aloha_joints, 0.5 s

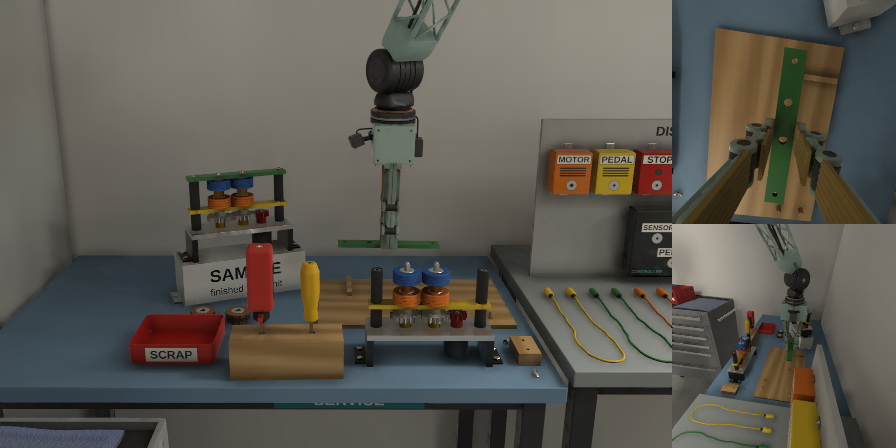R joints -4 59 84 -1 35 -56, 937 58 117, 3 0 -100, 87 -49 3, 27. Torso joints 328. Camera -236 840 563, 84 -47 -29, -49 -87 0
[-0.066, 1.028, 1.467, -0.012, 0.618, -0.982, 0.15, 0.328]

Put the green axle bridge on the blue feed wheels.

[-0.116, 0.882, 1.728, -0.009, 0.529, -0.936, 0.10, 0.328]
